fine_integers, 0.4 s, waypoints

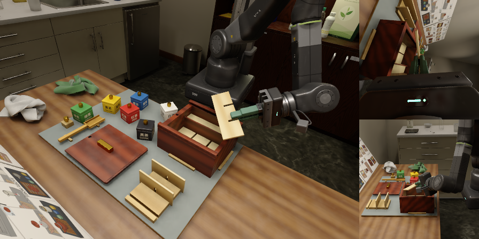R 459 187 183, 50 -79 -35, 33 -20 92, 4. Base. Camera 974 274 539, -70 -36 -61, -51 86 8
45882,18669,18262,18047,6959,2597,391,0,0,0

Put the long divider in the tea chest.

46909,16083,19011,20158,11090,1954,0,-21,-22,0
